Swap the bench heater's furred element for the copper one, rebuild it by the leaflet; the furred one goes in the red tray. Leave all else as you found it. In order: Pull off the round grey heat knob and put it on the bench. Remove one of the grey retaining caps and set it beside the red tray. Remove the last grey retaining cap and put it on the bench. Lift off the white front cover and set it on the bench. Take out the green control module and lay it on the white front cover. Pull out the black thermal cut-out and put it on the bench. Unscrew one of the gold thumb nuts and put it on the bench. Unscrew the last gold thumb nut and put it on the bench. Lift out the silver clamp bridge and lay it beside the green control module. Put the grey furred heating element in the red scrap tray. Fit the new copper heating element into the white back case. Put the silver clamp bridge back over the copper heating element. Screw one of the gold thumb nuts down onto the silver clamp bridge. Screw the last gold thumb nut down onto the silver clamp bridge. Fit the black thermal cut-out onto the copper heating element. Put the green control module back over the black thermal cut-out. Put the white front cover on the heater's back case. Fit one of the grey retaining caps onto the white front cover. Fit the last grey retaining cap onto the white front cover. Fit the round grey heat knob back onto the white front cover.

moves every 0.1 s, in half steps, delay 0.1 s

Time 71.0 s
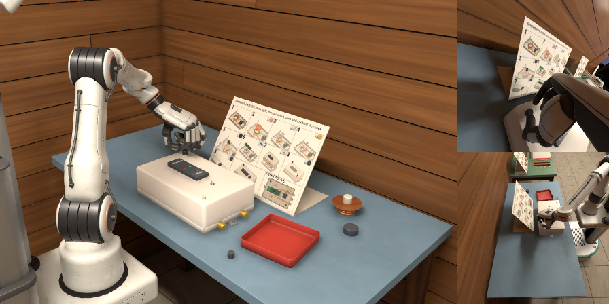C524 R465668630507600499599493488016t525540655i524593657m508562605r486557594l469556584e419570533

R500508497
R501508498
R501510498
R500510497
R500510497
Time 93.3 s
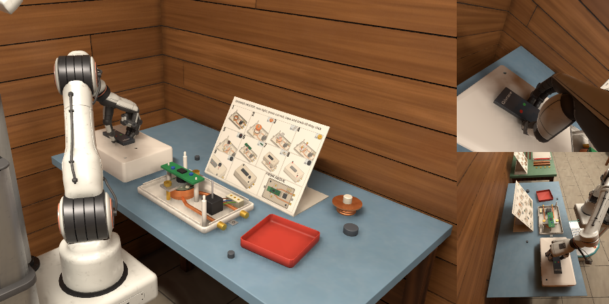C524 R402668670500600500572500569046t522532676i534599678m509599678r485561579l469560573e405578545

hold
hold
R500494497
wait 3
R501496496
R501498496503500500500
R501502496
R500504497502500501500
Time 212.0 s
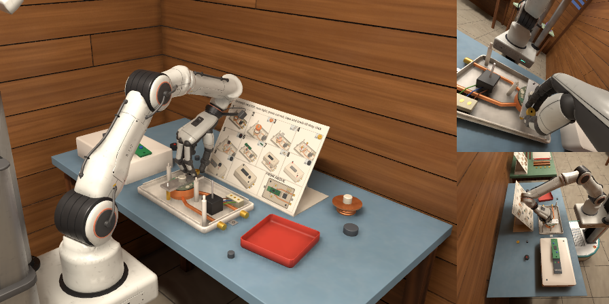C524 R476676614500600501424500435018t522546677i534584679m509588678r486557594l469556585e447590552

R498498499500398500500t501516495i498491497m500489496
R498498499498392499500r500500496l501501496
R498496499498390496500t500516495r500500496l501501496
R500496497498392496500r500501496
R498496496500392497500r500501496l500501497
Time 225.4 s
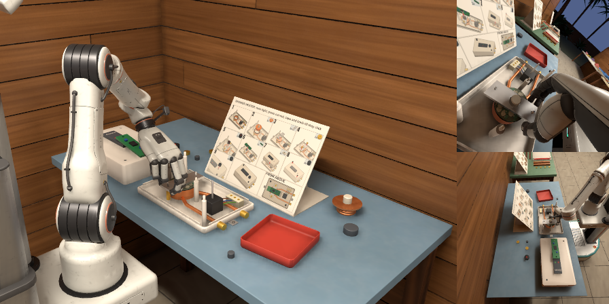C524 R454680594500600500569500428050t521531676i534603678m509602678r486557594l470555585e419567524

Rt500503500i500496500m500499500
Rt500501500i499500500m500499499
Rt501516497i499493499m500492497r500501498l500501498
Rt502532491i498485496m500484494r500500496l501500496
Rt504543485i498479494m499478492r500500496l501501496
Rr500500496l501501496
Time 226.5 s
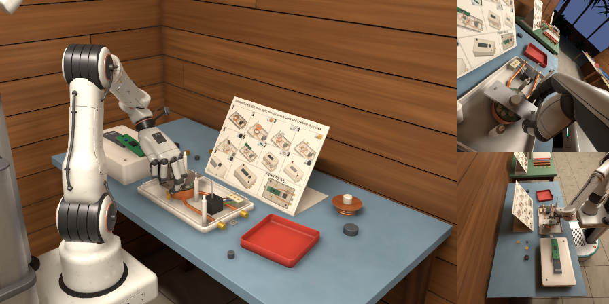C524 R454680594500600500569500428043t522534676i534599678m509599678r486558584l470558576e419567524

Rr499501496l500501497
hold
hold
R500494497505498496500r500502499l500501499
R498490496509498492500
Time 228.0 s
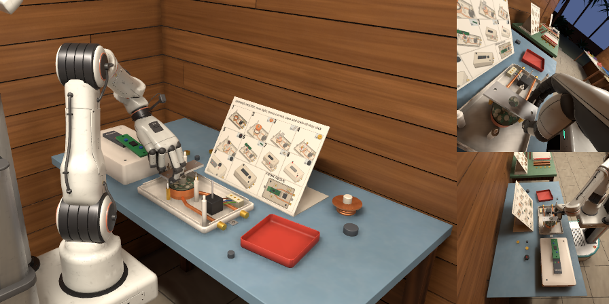C524 R454667594504600504570500428043t522534676i534599678m509599677r485561580l469560572e417565516

R486440512501490498500
R476454522500478500500
R474472521500466500500
R478488519500454500500
R480494517502450501500
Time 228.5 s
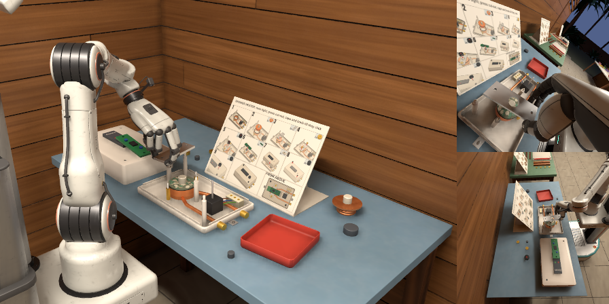C524 R448657599503600504585500448043t522534676i534599678m509599677r485561580l469560572e416564510

R477494520503448500500
R473496522503448500500
R468498526503448500500
R469498527502448501500
R469498527502450501500
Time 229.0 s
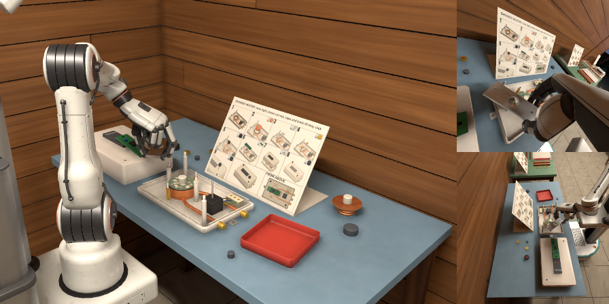C524 R440656606501600505600499495043t522534676i534599678m509599677r485561580l469560572e415563501

R468498526503448502500
R469498524504448501500
R473500522504448501500
R477502520503448502500
R482502517503450502500
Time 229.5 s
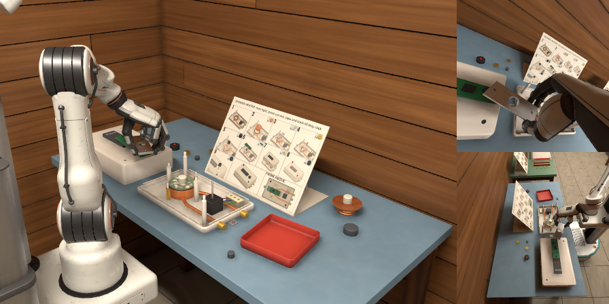C524 R432657613498600505590500543043t522534676i534599678m509599677r485561580l469560572e416563493

R485504514503452502500
R482510517503462502500
R480520520503474502500
R480534517503486502500
R484542511
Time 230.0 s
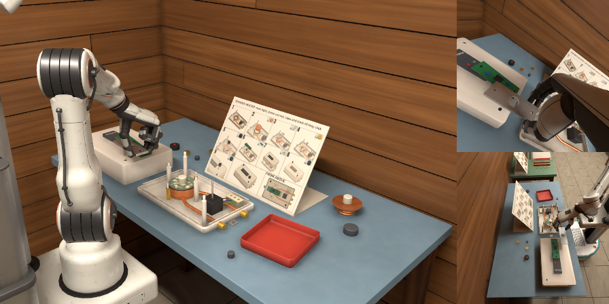C524 R427662618496600504572500569043t522534676i534599678m509599677r485561580l469560572e416563493

R492538504
R499530502
R501514498
hold
hold
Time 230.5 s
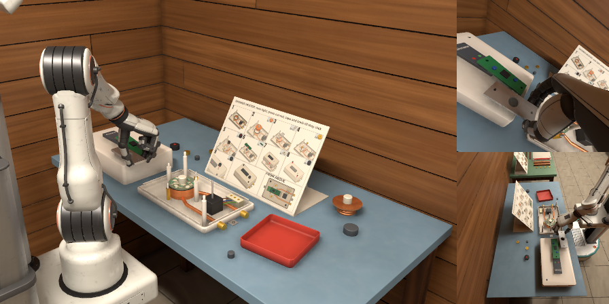C524 R425669619496600505573500569043t522534676i534599678m509599677r485561580l469560572e416562496

R501498498
hold
hold
R501498498
R503498500
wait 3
R500500500500500500500
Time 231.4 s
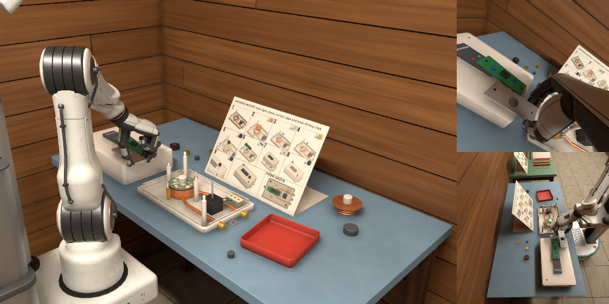C524 R426669620496600505573500569043t522534676i534599678m509599677r485561580l469560572e416562496

R500502503497500498500
R501506506
R500508503498500499500
R501508498t504543485m499479493
R501508498
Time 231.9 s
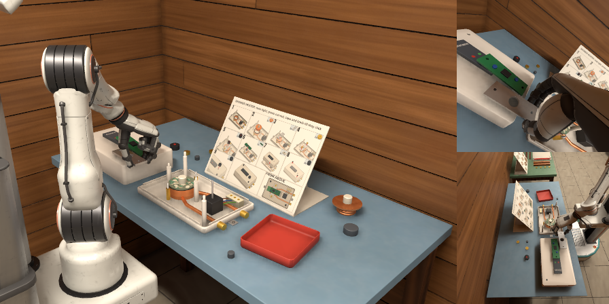C524 R426671621497600502573500569043t522534676i534599678m509599678r485561580l469560572e416563500

R501508498
R501508498
R501508498
R501510496
R501496498t502525494i498488498m499488497
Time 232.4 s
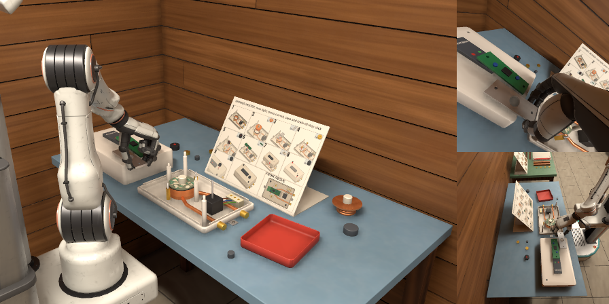C524 R426673621497600503573500569043t521534676i534599678m509599678r485561580l469560572e415563500

R501494498t500502500i500499500m500499500
Rt500499500i500501500m500501500
Rt500499500i500501500m500501500
Rt500499500i500502500m500502500
Rt500498500i500502500m500502500
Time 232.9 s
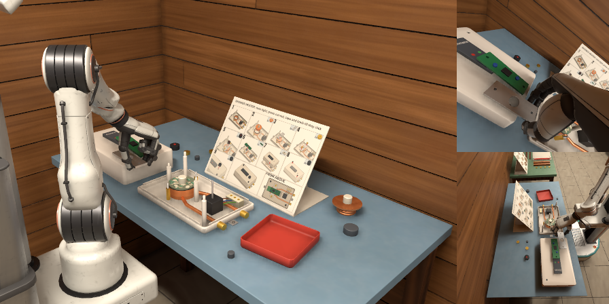C524 R426673621497600503573500569049t521531677i534601678m509601678r485561580l469560572e415563500

Rt500492500i500509500m500508500r500499502l500499502
Rt500491500r500499505l501497507
R502498497t500494500i500505500r500498505l500498505
R502496497t500499500r500497509l501498507
R500494497i500499500r500499505l501499506
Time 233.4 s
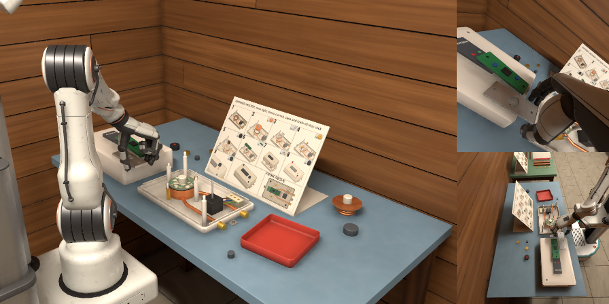C524 R426673621497600503573500569065t521523677i534609678m509609678r486558586l469557578e416563500

Rr500501505
Rr500500503
Rl501500502
Rr500499502
R501488498t500505500i500495500m500495500r500499502
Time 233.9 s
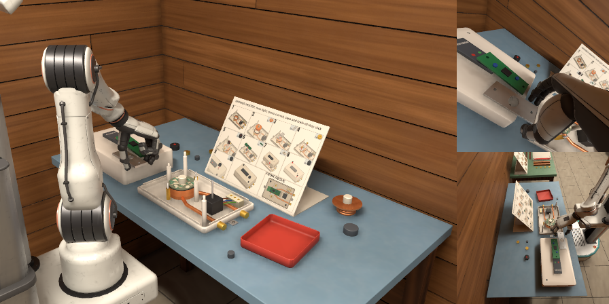C524 R425672621497600503573500569064t521524677i534609678m509609678r486558592l470556584e416563500

R501466498t500510500i500490500m500489500
R508444496500502500500t500508499i499496500m500496499r500499500l500500499
R527430488498506499500t500500499i500499500m500498500r500500501l500499500
R550434477498520499500t500502500i500497500m500497500
R575462467498544499500t501509499i500493499m500493499r500501499l501500499
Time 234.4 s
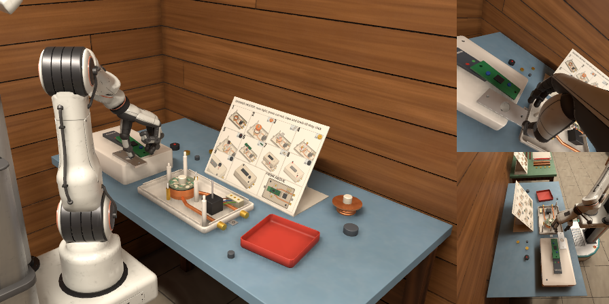C524 R431658618498600503578500563050t521531676i534602678m509602678r486557594l470555585e416563493

R593488460496562499500t500499501i500499500m500499500r500501500l501500500
R608496454494570498500t500501500i500499500m500499500
R603502453494568495500t500510498i499494499m500494498r500500499l500500499
R589512459494562495500t499500500i500499500m500499500r500499500l500500501
R565528471495546496500t500499500
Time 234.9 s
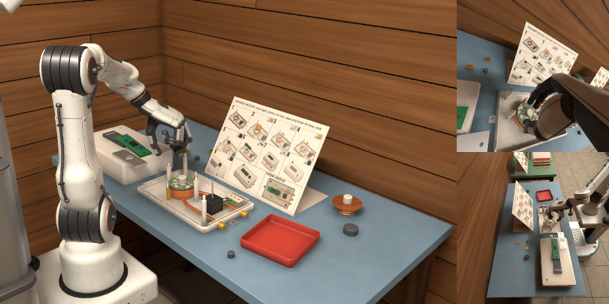C524 R457657607499600501600501509033t522541675i533594677m509594677r486557593l470555584e416563500

R547548478497524498500r500500501l500500501
R532556484498508496500
R514548491
R505534496t500499501
R502518497
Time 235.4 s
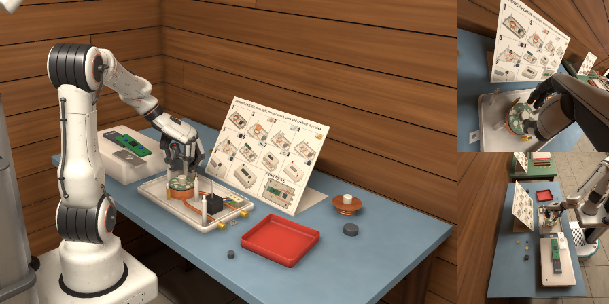C524 R464669604500600500600500498042t521535676i534598678m509598678r486557594l470555585e417563506

hold
R500498497
hold
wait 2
R500500497
R500504497
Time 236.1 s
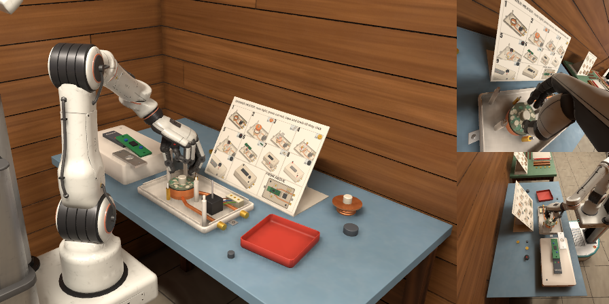C524 R464670604501600500600499498042t521534677i534598678m509598678r486557594l470555585e417563506

R500508497500500503500
R501508498
R502508497500500500500
R501510498
R500510497
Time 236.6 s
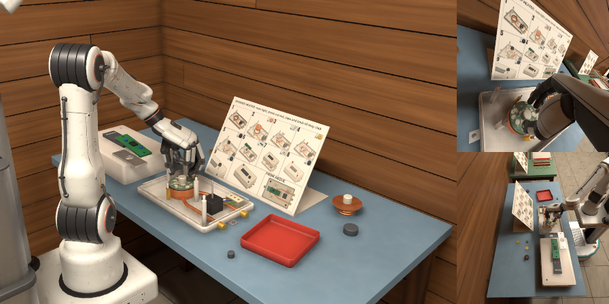C524 R464672604500600500600500498042t521534677i534598678m509598678r486557594l470555585e418563507

R500510497
R500510497
R501510498
R501508498
R501508498
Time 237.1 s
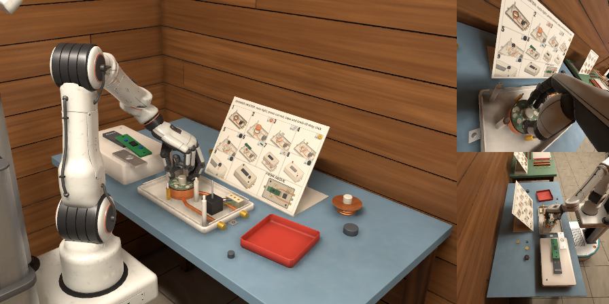C524 R464676604500600500600500498042t521534677i534598678m509598678r486557594l470555585e418563509

R500508497
R500508497
R501508498
R501510498
R500510497
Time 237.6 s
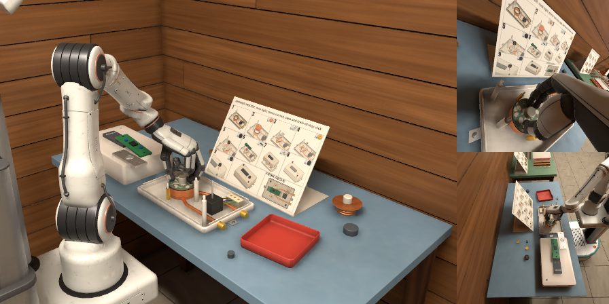C524 R464678604500600500600500498042t521534677i534598678m509598678r486557594l470555585e418564510

R500498497
hold
hold
R501500498
hold
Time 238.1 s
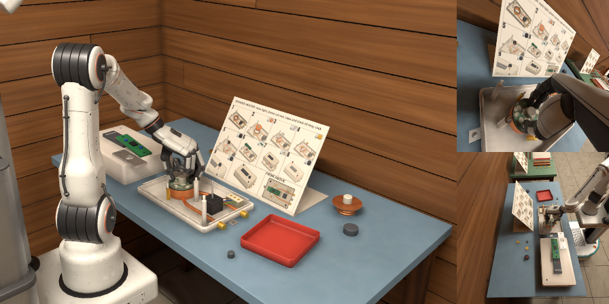C524 R464678604500600500600500498042t521534677i534598678m509598678r486557594l470555585e418564510

hold
Rt500505500i500497500m500496500
Rt500506500i500495500m500495500
Rt500506500m500495500
Rt500506500i500495500m500495500
Rt500506499i500495500m500495500
Rt500506499i500495500m500495500
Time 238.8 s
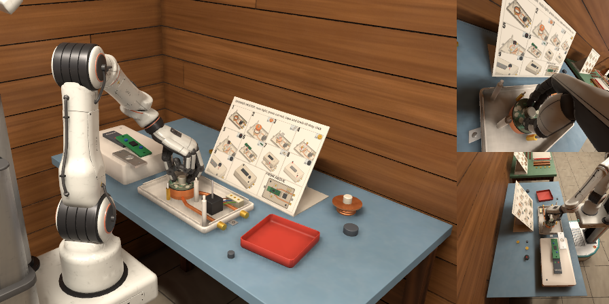C524 R464678604500600500600500498027t521542677i534591678m509590678r486557594l470555585e418564510

Rt500505500i500495500m500495500
Rt500499500i500495500m500495500
Ri500495500m500500499
Rt500504499i500499500m500498499
Rt501519495i499494498m499493497r500500497l501501497
Rt503531490i498489495m499487495r500500496l501501496
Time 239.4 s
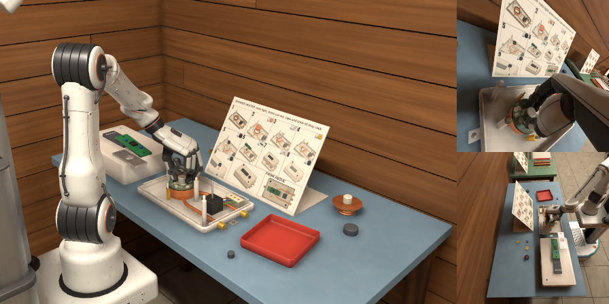C524 R464678604500600500600500498020t521545677i534586678m509586678r486557593l470556584e418564510

Rt503526491i498489496m499488495r500500496
Rt502524492r500500496l501501496
Rt503526491i497488496m500487495r500500496
Rt503530489i497486495m500486494r500500496l501501497
Rt502526491i498488496m500488495r500501496l500500497
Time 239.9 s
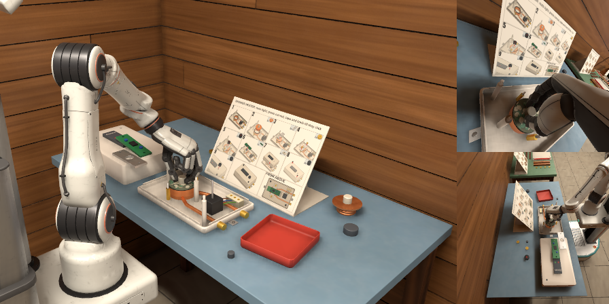C524 R464678604500600500600500498018t522547676i534586678m509585677r486557587l470557578e418564510

Rt502524492i498489496m499489495r500501496l500500497
Rt502525492i498488496r499501496l500501497
Rt502527491i497487496m500487495r499501496l500501497
Rt503528490l500501497
Rt502524492i498489496m500489495r500502498l500501498
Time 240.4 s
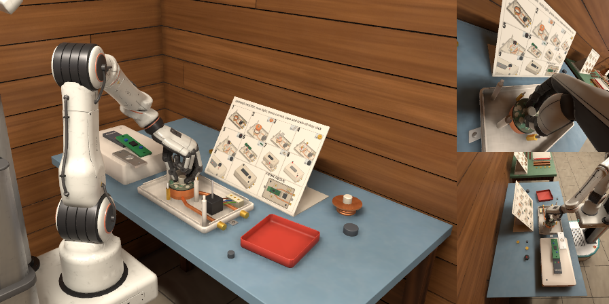C524 R464678604500600500600500498018t521547676i533586678m509585678r486558581l469558573e418564510

R501494498m499489495
R501490498r500502499
R501482498t502526491i498487496m499488495r499502499
R500476497t503530489i497486495m500486494
R500472497t503533487i497484494m500485493
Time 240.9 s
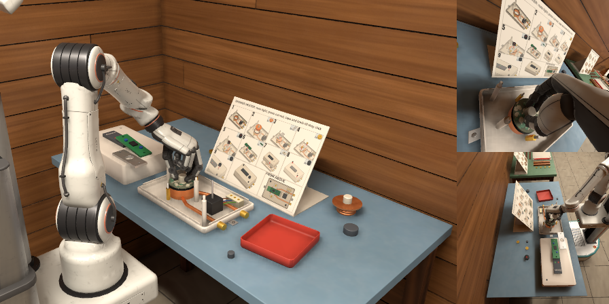C524 R464675604500600500600500498017t522547676i534586678m508585678r486561579l469559572e418563508

R500472500m500484493
R500474500
R501470498
R501454498
R504434495
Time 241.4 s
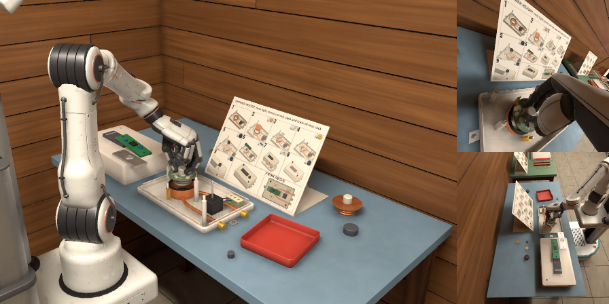C524 R464667604500600500600500498017t522547676i534586678m509586678r485561579l469559572e417563505

R511412488
R528406473
R554432445
R579464422
R589486412
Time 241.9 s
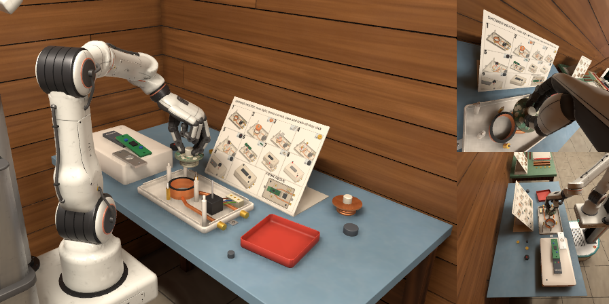C524 R476649593499600500600501498017t522547676i534586678m509586678r485561579l469559572e414563491

R589494412
R590498410
R593498410
R592498409
R590498410
